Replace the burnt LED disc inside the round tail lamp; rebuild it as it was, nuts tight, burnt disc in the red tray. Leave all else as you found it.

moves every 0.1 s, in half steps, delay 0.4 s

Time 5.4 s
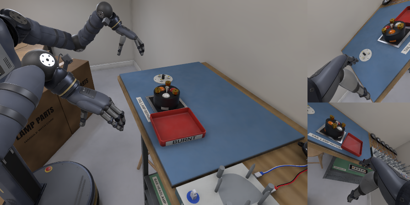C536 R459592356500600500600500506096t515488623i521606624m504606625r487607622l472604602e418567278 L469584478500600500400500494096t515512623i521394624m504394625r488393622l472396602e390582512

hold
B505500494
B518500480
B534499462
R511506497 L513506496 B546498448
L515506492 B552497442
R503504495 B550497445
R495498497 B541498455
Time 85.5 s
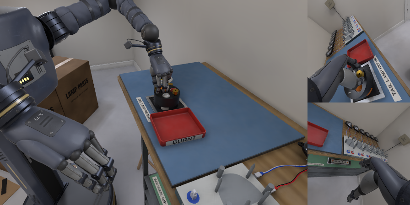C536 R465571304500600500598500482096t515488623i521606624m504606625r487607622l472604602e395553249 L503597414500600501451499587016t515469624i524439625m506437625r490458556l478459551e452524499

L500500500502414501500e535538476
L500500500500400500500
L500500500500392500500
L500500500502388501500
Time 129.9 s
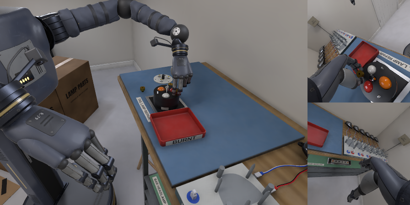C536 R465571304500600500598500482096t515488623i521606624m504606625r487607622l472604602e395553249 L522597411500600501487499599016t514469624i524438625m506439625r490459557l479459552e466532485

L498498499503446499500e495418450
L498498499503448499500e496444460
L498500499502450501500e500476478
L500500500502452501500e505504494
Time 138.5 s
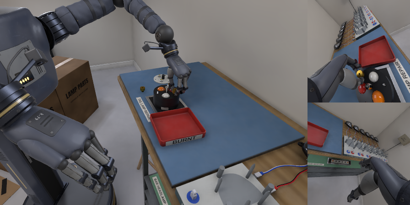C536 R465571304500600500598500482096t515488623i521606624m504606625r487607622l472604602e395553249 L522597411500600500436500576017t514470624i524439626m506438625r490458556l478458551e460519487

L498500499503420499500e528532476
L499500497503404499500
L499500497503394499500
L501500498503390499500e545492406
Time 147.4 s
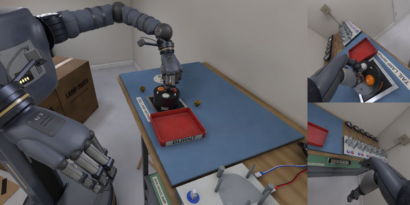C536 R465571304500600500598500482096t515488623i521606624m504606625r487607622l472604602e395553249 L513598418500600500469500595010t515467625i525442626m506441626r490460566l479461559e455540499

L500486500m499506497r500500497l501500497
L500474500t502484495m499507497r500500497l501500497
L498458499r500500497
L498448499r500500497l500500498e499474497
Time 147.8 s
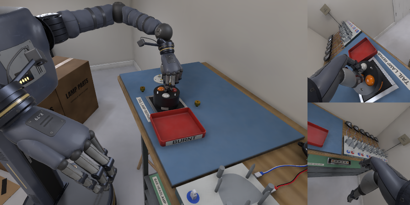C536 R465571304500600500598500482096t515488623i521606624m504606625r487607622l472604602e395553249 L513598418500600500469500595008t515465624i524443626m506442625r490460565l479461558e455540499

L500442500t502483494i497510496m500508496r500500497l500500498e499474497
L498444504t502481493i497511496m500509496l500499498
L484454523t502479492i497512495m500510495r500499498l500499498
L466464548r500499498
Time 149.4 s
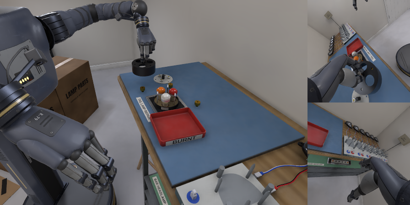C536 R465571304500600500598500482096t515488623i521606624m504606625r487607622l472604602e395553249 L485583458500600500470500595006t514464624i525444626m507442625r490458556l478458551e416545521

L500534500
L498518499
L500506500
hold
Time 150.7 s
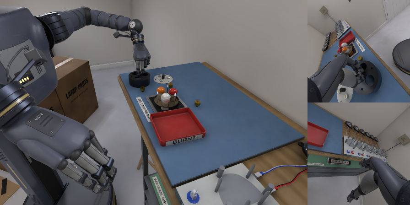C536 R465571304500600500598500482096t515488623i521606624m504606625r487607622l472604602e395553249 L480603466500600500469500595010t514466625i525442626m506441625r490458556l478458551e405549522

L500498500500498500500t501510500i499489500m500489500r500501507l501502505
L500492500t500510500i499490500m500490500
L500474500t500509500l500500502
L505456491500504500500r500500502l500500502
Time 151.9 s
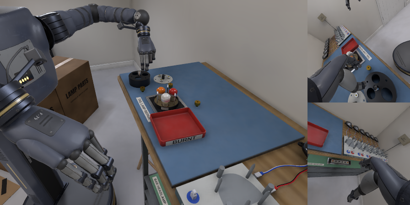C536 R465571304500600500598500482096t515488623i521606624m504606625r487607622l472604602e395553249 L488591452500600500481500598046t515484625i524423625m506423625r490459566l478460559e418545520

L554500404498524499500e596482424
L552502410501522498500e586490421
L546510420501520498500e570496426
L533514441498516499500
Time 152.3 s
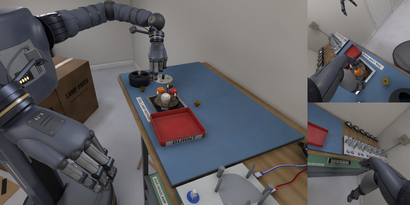C536 R465571304500600500598500482096t515488623i521606624m504606625r487607622l472604602e395553249 L500591431500600500499500600046t515484625i524423625m506423625r490459566l479461559e442540510

L517514471498508499500
L504510493
L499506502
L499504502
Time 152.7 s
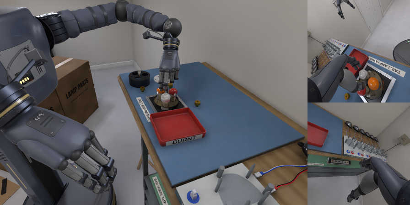C536 R465571304500600500598500482096t515488623i521606624m504606625r487607622l472604602e395553249 L511593413500600501515499599046t515484625i524423625m506423625r490459566l479461560e461537493

hold
L500500500
hold
hold
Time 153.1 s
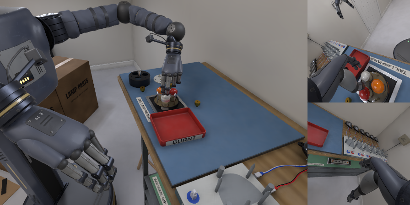C536 R465571304500600500598500482096t515488623i521606624m504606625r487607622l472604602e395553249 L512594410500600500517500599046t515484625i524423625m506423625r490459566l479461560e464538489

hold
L500512500
L501526498
L500536500
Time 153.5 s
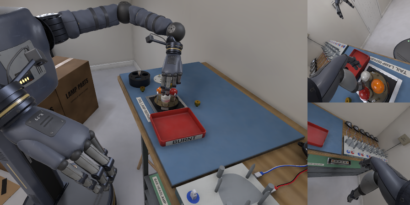C536 R465571304500600500598500482096t515488623i521606624m504606625r487607622l472604602e395553249 L512595410500600500517500599046t515484625i524423625m506423625r490459566l479461560e464538489

L500538500
L500534500
L500526500
L500516500
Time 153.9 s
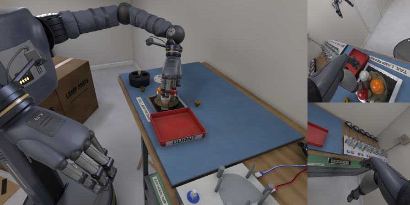C536 R465571304500600500598500482096t515488623i521606624m504606625r487607622l472604602e395553249 L512598410500600500517500599046t515484625i524423625m506423625r490459566l479461560e464539489

L500508500
hold
hold
hold
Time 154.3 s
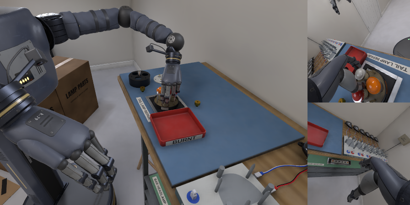C536 R465571304500600500598500482096t515488623i521606624m504606625r487607622l472604602e395553249 L512605410500600500517500599046t515484625i524423625m506423625r490459566l479461560e465543488

Lt500495500i500505500m500505500
L500500500500498500500
Lt500495500i500505500m500505500
Lt500495500i500505500m500505500
Li500505500m500505500
Lt500499500i500501500m500501500
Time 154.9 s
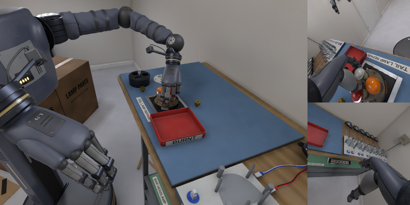C536 R465571304500600500598500482096t515488623i521606624m504606625r487607622l472604602e395553249 L512605410500600500517500599041t515481625i524426625m506426625r490459566l479461560e465543488

Lt500494498i500502499m500501499r500500499l500500499
Lt501489498i499504499m500503499r500500497l500500497
L499496502t501487497i499505499m500505498l501500497
L500482500t501489498i499506499r500500497
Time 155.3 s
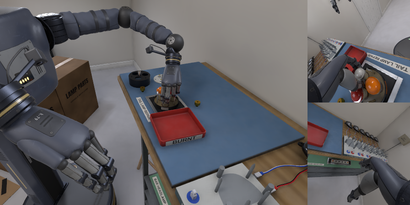C536 R465571304500600500598500482096t515488623i521606624m504606625r487607622l472604602e395553249 L512605410500600500516500599034t515479625i524430626m506430626r490459566l479461560e465543488

L498466499t501489498i499507499m500506498r500500497l501499498e496480503
L498454499l500500498e496474503
L500448500r500500497l500500498
L500444500l500500498
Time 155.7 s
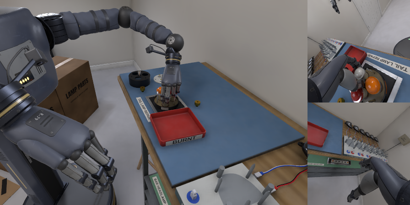C536 R465571304500600500598500482096t515488623i521606624m504606625r487607622l472604602e395553249 L512605410500600500516500599032t515477624i524429625m506430625r490460563l479460557e465543489

L497446505r500499497l500499498
L492452528
L484464557r500499498l500499498
L476482585e452496554
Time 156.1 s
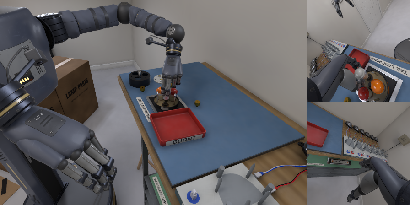C536 R465571304500600500598500482096t515488623i521606624m504606625r487607622l472604602e395553249 L512595410500600500516500599032t515477624i523429626m507430625r490460560l479460554e464539489

L474494602500502500500e442504560
L471506607r499499499l500499499e438510558
L473518603e439514552
L477542592
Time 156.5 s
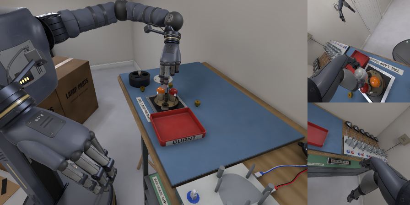C536 R465571304500600500598500482096t515488623i521606624m504606625r487607622l472604602e395553249 L510586418500600500516500599032t515477624i523429626m507430625r490459557l478459552e460536494

L480566577
L487582552
L492584528
L497564510
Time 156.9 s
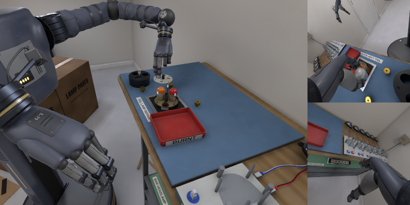C536 R465571304500600500598500482096t515488623i521606624m504606625r487607622l472604602e395553249 L504588441501600500516500599032t515477624i523429626m507430625r490458556l478458551e447538506

L499540502
L501520498
L501508498
L500502500
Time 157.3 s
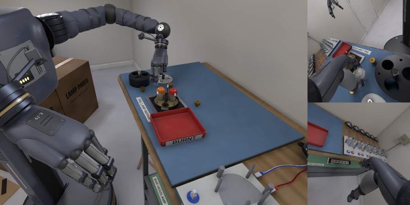C536 R465571304500600500598500482096t515488623i521606624m504606625r487607622l472604602e395553249 L501605451500600500517500599032t515477624i523430626m507430625r490458556l478458551e441544510

hold
hold
hold
Lt500494499i500503499m500503499
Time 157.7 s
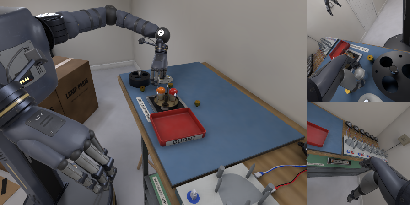C536 R465571304500600500598500482096t515488623i521606624m504606625r487607622l472604602e395553249 L502609451500600500517500599032t515477624i523430626m507430625r490458556l478458551e442545510

L500500500500498500500t501500500i500501500m500501500
Lt500501500i500498500m500498500
Lt500502500i500497500m500497500
Lt500503500i500496500m500496500
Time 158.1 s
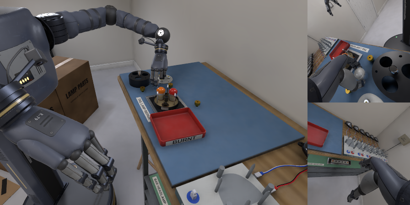C536 R465571304500600500598500482096t515488623i521606624m504606625r487607622l472604602e395553249 L501609451500600500517500599032t515477624i523430626m507430625r490458556l478458551e442545510

Lt500504500i500496500m500496500r500501502l500501501
Lm500497500r500503503l501502505
L498498499r500501506l500501503
L498496499r500500504l501502505
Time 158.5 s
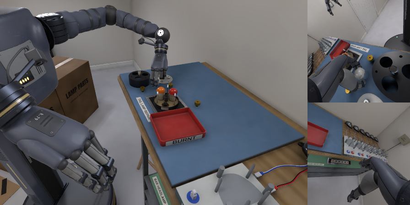C536 R465571304500600500598500482096t515488623i521606624m504606625r487607622l472604602e395553249 L501609451500600500516500599037t515479624i524427626m507428625r490458556l478458551e441545510

L500482500r500500503
L500456500r500500502l501501504e495486502
L502432492500496500500r500500502l500500502e497478501
L507420470500484500500r500500502l500500502e501474498
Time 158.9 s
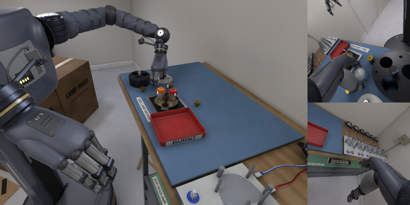C536 R465571304500600500598500482096t515488623i521606624m504606625r487607622l472604602e395553249 L501609450500600500516500599044t515483624i524424626m507424625r490460561l478459555e441545510

L512430443500470500500r500500502
L518460414500456500500r500500502
L520488400500448500500
L520502402500448500500
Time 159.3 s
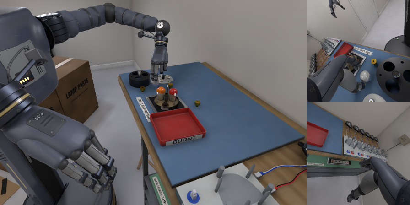C536 R465571304500600500598500482096t515488623i521606624m504606625r487607622l472604602e395553249 L502599449500600500513500599044t515483624i524424626m507424625r490460564l479461559e441543511

L516510422498458499500
L507516456498476499500
L501516485
L501512498500498500500
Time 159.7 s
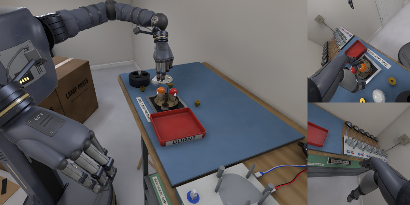C536 R465571304500600500598500482096t515488623i521606624m504606625r487607622l472604602e395553249 L506591431500600501480499598044t515483624i524424626m507424625r490460566l479461560e444539508

hold
L500504500
hold
hold
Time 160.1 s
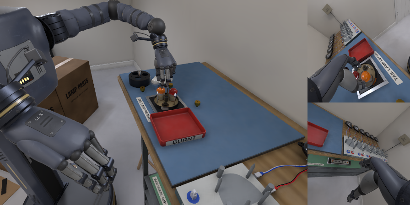C536 R465571304500600500598500482096t515488623i521606624m504606625r487607622l472604602e395553249 L507594423500600500466500594044t515483624i524424626m507424625r490460566l479461560e449538505

hold
L500512500
L500526500e504504497
L500536500e504504497
L500536500e504504497
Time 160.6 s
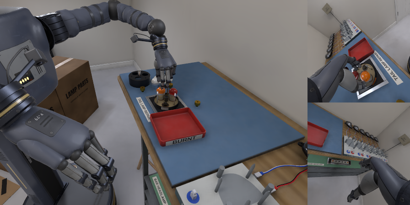C536 R465571304500600500598500482096t515488623i521606624m504606625r487607622l472604602e395553249 L507595423500600501465499594044t515483624i524424626m507424625r490460566l479461560e449538505

L500532500
L500524500
L500516500
L499510502
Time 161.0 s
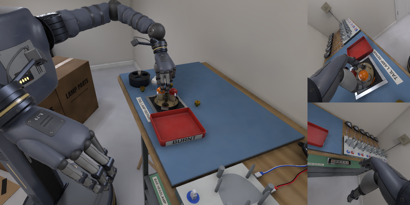C536 R465571304500600500598500482096t515488623i521606624m504606625r487607622l472604602e395553249 L507599423500600501466499594044t515483624i524424626m507424625r490460566l479461560e449539504

hold
hold
hold
L502500501500498500500t500495500i500506500m500505500
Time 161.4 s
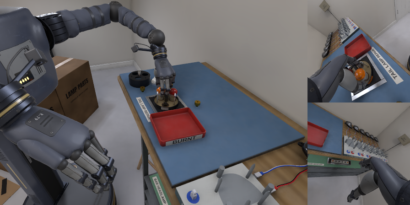C536 R465571304500600500598500482096t515488623i521606624m504606625r487607622l472604602e395553249 L507605423500600501466499594044t515483624i524424626m507424625r490460566l479461560e450540504

L501500503
Lt500495500i500506500m500505500
Lt500495500i500506500m500505500
Lt500499500i500502500m500501500
Lt500495499i500503499m500502499r500500499l500500499
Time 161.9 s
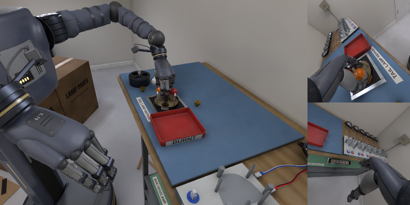C536 R465571304500600500598500482096t515488623i521606624m504606625r487607622l472604602e395553249 L507606423500600501465499594042t515482625i524425626m507425625r490460566l479461560e450540504

L500498500t500490498i499505499m499503499r500500497l501500497
L500484500t501488497i499506498m499505498
L500466500r500500497l501499497
L497452501t501488497i499508498m500506498r500500497l501500497
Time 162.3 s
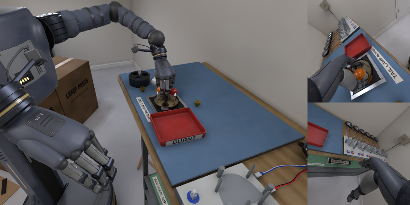C536 R465571304500600500598500482096t515488623i521606624m504606625r487607622l472604602e395553249 L507605423500600501465500594034t515479625i524430626m507430626r490460566l479461560e450540504

L498444499t501488498l500500498
L500444500r500500497l500500498
L504446502
L521454520r500499497l500499498
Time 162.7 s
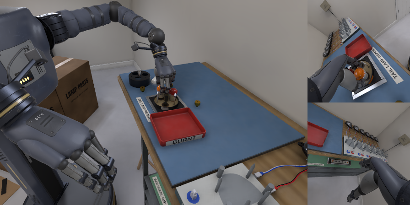C536 R465571304500600500598500482096t515488623i521606624m504606625r487607622l472604602e395553249 L507602423500600501465499594033t515477624i524430625m506430625r490460563l479461557e449539505

L541464542e497490501
L562482562e505494496
L575496573m500505499r500499498l500499498e512500490
L577512576
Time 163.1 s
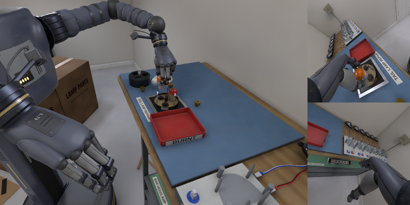C536 R465571304500600500598500482096t515488623i521606624m504606625r487607622l472604602e395553249 L507591423500600500465500594032t515478624i524431625m506430625r490460559l479460554e448537505

L574528575
L562556562r499498499l500499500
L548578547
L528584528
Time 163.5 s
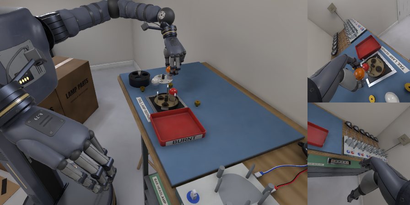C536 R465571304500600500598500482096t515488623i521606624m504606625r487607622l472604602e395553249 L519586435500600500465500594032t515478624i524431625m506430625r490459557l478459552e449536504

L511576513e512524490
L503552504
L500530500
L498514499
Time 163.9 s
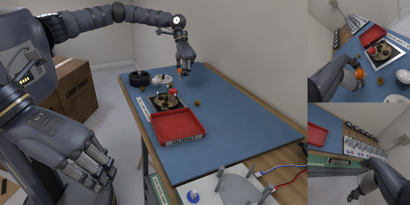C536 R465571304500600500598500482096t515488623i521606624m504606625r487607622l472604602e395553249 L533597449499600500465500594032t515478624i524431625m506430625r490457556l478458551e455541500

hold
hold
Lt501490498i499505499m500504499
Lt500497500i500502500m500501500
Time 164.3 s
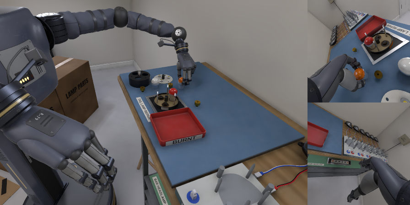C536 R465571304500600500598500482096t515488623i521606624m504606625r487607622l472604602e395553249 L535609450500600500465500594032t515478624i524431625m506430625r489457556l478458551e456545499

Lt500501500i500499500m500499500
Lt500502500i500498500m500498500
Lt500503500i500497500m500497500
Lt500504500i500496500m500496500
